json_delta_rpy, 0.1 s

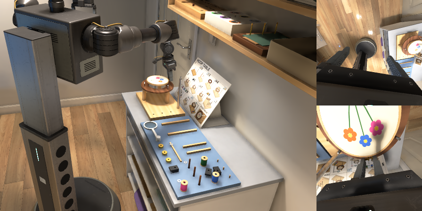R 663 -245 164, 13 -11 -98, 62 79 0, 22. L 420 222 499, 0 0 -100, 42 -91 0, 110. Base. Camera -809 -1057 930, 74 45 -50, 54 -84 5

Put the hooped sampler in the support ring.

{"right": {"position": {"x": -0.2, "y": 0.0, "z": -6.7}, "grip": 0.00}}
